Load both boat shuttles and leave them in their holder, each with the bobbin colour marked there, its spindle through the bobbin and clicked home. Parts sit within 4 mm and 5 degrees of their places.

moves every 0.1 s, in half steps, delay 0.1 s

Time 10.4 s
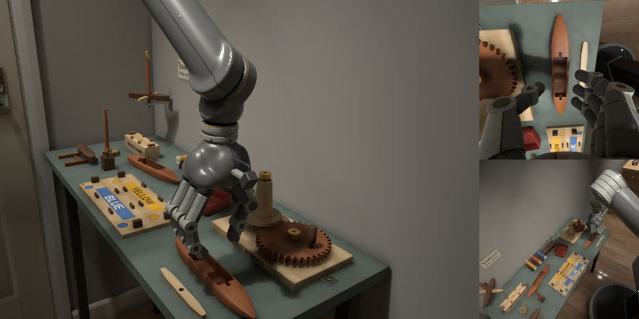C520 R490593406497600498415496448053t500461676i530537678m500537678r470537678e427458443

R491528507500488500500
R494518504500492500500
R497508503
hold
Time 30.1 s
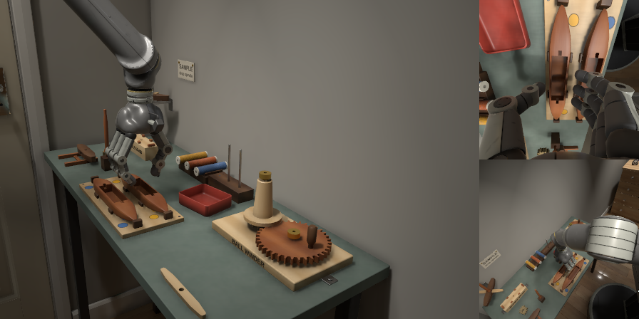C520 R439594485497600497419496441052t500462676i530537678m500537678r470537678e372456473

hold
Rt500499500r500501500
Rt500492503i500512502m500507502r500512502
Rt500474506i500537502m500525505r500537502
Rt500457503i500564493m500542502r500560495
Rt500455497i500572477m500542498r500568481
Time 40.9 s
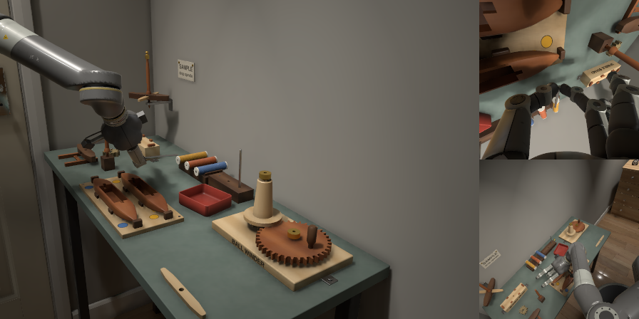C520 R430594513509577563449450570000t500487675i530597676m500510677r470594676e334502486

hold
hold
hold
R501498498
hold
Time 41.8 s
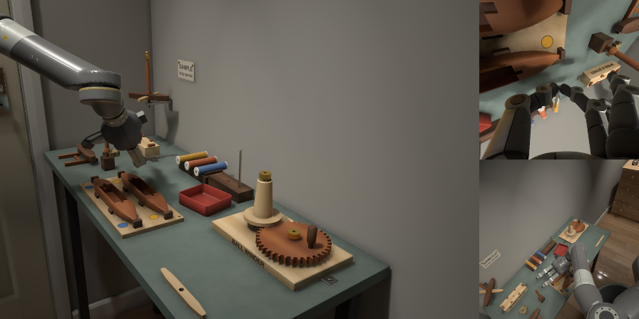C520 R430595513509577563449450570000t500487675i530597676m500510677r470594676e334502486

R497528514
R497530514501498498500e496526501
R500522513e497526503
R503512510
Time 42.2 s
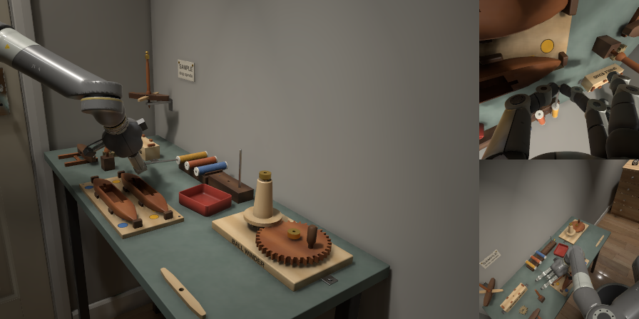C520 R429600516509577563447450569000t500487675i530597676m500510677r470594676e334505486

R509504510
R514500509
R516498510
R514498509
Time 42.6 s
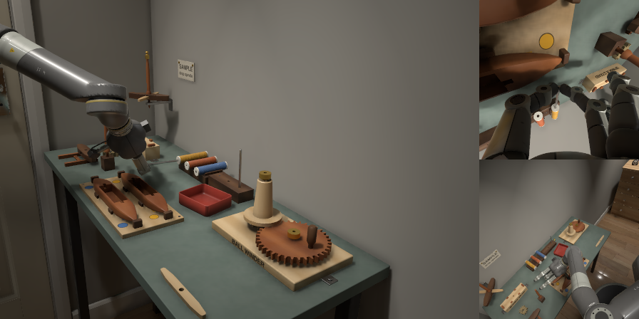C520 R431601518509577563447450569000t500487675i530597676m500510677r470594676e335508487

R512500508
R509500505
hold
R502498501
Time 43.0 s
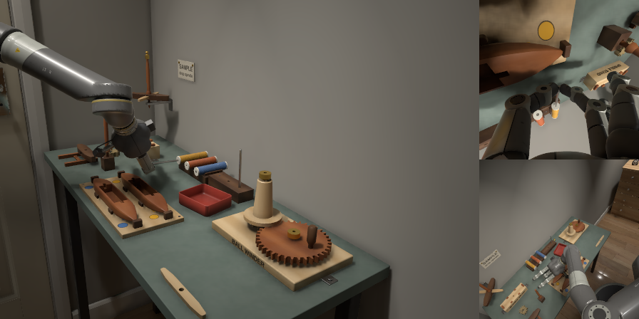C520 R434601520509577563447450569000t500487675i530597676m500510677r470594676e338508487

hold
R500500500
R500500500
R505500504
R513500511
R527500518e521510505
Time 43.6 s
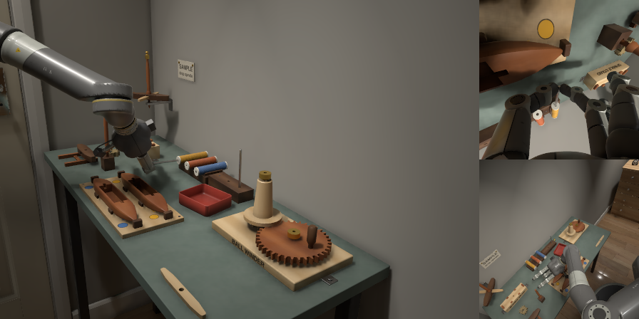C520 R435601521509577563447450569000t500487675i530597676m500510677r470594676e339508487

R537500526e528516506
R541500529
R542498532503500499500
R544498532
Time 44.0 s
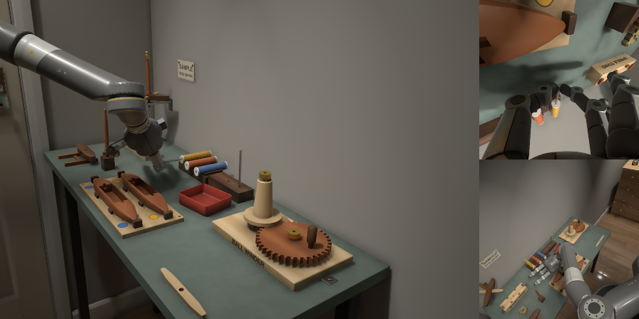C520 R442601526509577563447450569000t500487675i530597676m500510677r470594676e346510489

R542500530e535514504
R534504523501500496500
R526508518505500493500
R517508512506500494500
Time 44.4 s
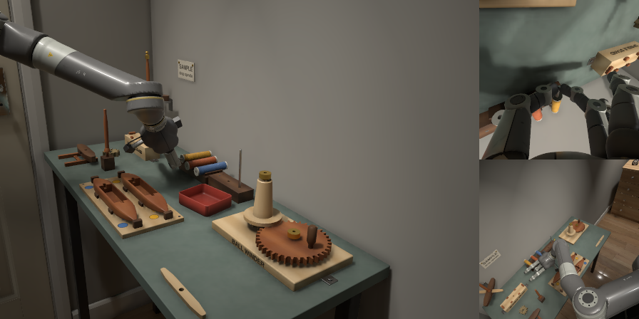C520 R451602533510576564446450568000t500487675i530597676m500510677r470594676e352513489

R509506505504500495500
hold
hold
hold
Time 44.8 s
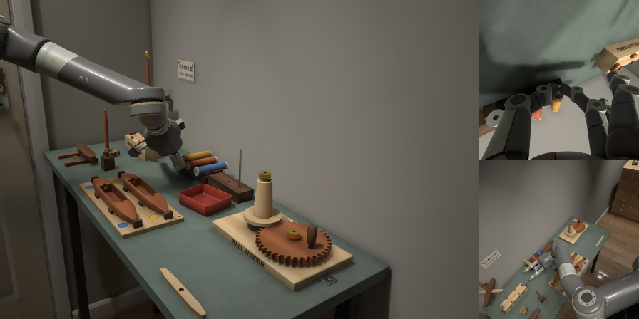C520 R453603534512574566444450567000t500487675i530597676m500510677r470594676e352515489

Rt500508497i500499500m500488495
Rt500503499i500499500m500496498
Rt500499500i500501500m500501500
Rt500498500i500501500m500502500
Rt500496500m500502500
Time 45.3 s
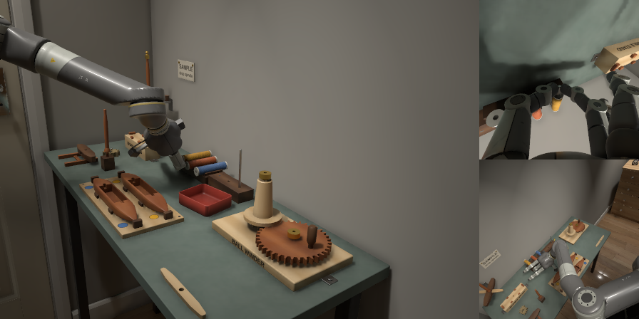C520 R453603534513574566444450567003t500486675i530597676m500512678r470594676e352515489

Rt500495500m500503500
R500502500t500489500i500513492m500510500r500514493
Ri500520487m500510500r500517491
R500500500i500520487r500520488
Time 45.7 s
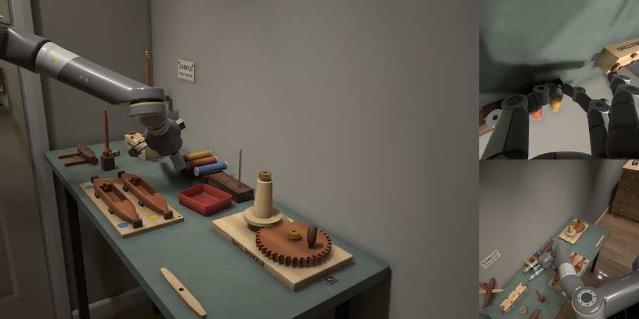C520 R453603534513574566444450567012t500481675i530600674m500516678r470597675e352515489

Ri500514490r500514490
Ri500509493r500511492
R499498502494500500500i500506495r500508494
R501494504483498500500
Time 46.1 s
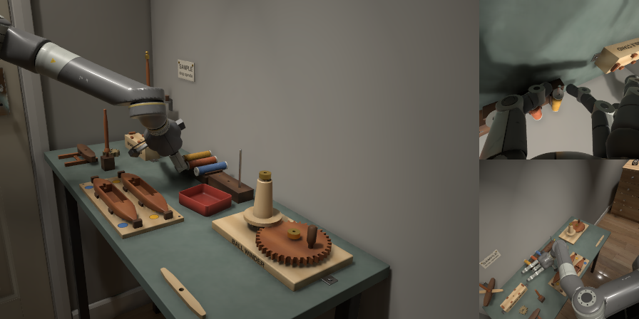C520 R453603534513575565444451567026t500474675i530622659m500524678r470620661e352515489

R502492507468496501500r500504497e492502499
R503488510457496502500e500504500
R503486510451494502500e508502501
R505484510449494501500
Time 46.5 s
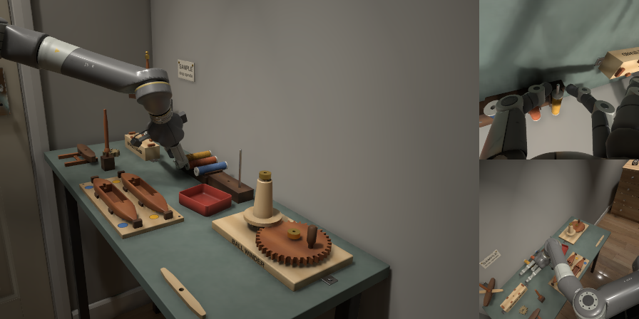C520 R453602535510587549443465574026t500474675i530624657m500524678r470625657e351515489

R514488515455496501500
R524492521466498501500
R537496526481498500500
R544500532494498500500
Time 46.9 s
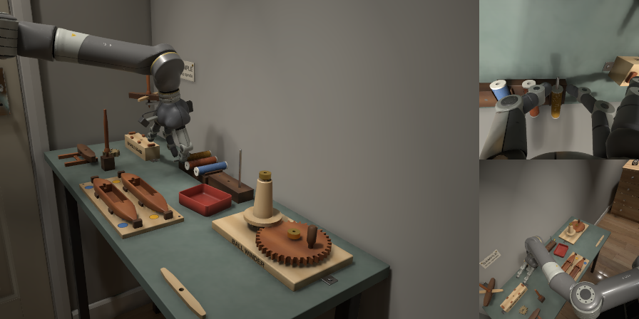C520 R457599539509598516440492580026t500474675i530625657m500524678r470625657e363515490

R542502530
R536502525
R522502516
R511502510
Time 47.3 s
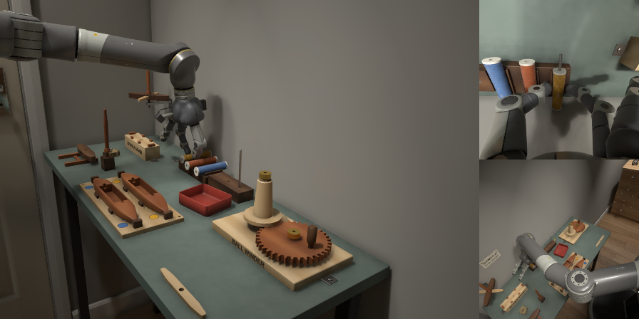C520 R465600544508599514440494580026t500474675i530625657m500524678r470625657e373516489

hold
hold
hold
Rt500504500m500495500
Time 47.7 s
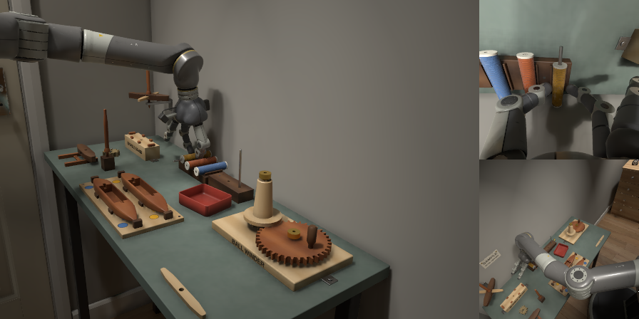C520 R466600545508599515440493580026t500474675i530625657m500524678r470625657e375516489

hold
Rm500495500
Rt500504500m500495500
Rt500499500m500495500
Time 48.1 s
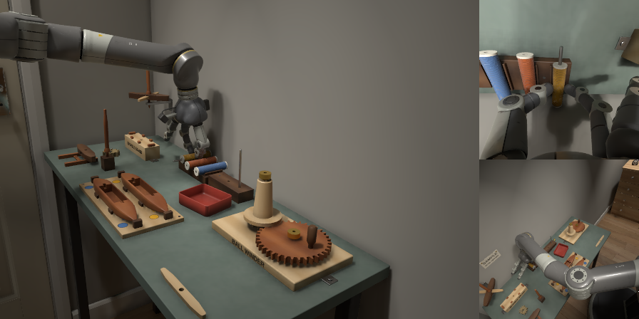C520 R466600545509598515440493580019t500477675i530625657m500519678r470625657e375516489

Rt500501500m500499500
Rt500504498i500499501m500493497r500498502
Rt500507498i500497502m500493497r500497503
R500498500i500497503
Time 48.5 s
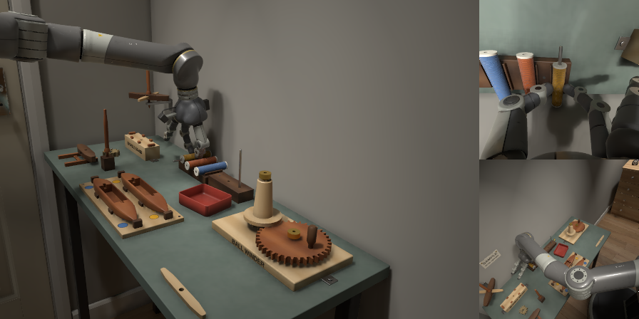C520 R466600546509598515440493580017t500477676i530624657m500517678r470625657e375516489

R499492497i500497503r500497502
R494484494t500505499i500495504e489498502
R489476490500498500500i500498501r500499501
R484474479500490500500r500497503
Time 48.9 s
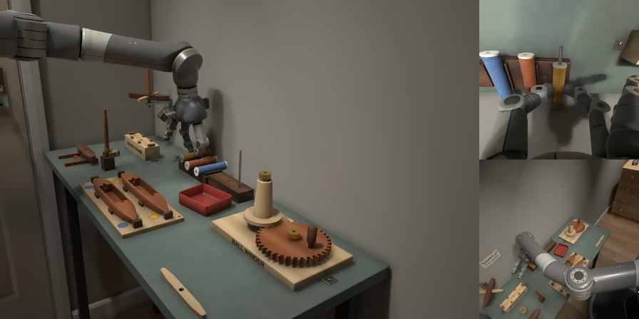C520 R465597545509598515440493579015t500478676i530617663m500517678r470620661e372515489

R480472467500478500500
R474476453500466500500r500499500
R471482439500454500500
R468490429500444500500
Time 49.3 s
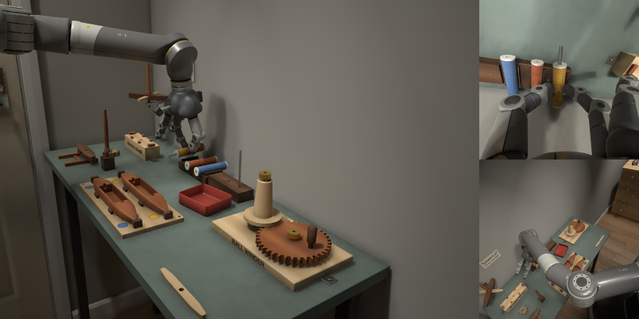C520 R460592536506598517425493565015t500478676i530615665m500517678r470617664e364510490

R465494424500440500500
R464496423499438502500
R464498423499438502500
R466500422500436500500
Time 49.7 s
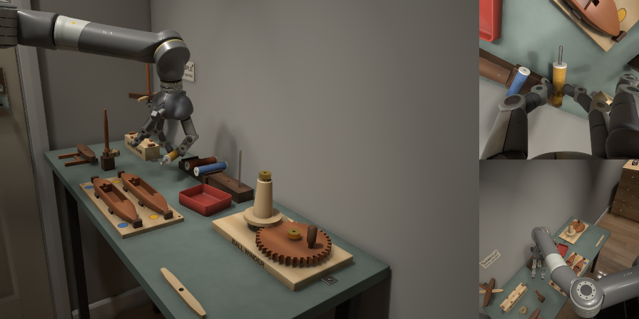C520 R453591522499598519405493530015t500478676i530615666m500517678r470614666e358509490

R464502422500436500500
R464506422499436502500
R466508422499438502500
R467510427499442502500e484560497
